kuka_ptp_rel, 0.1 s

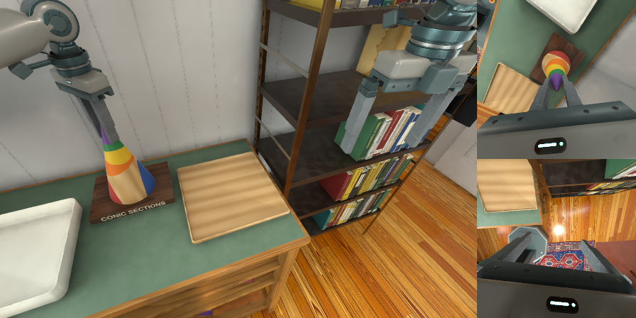R joints 121 63 -91 122 -64 105 -118, 466 -338 310, 0 -1 -100, 0 -100 1, 128. L joints 102 40 -85 89 97 -101 -167, 678 261 234, 1 0 -100, 60 80 1, 32. Torso joints 623. Base. Camera 165 -12 576, 73 -10 -67, -14 -99 0

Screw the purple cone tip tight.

L: PTP_REL {A1 -0.12, A2 0.01, A3 0.01, A4 -0.20, A5 0.16, A6 0.07, A7 1.24}
L: GRIP(44.8)
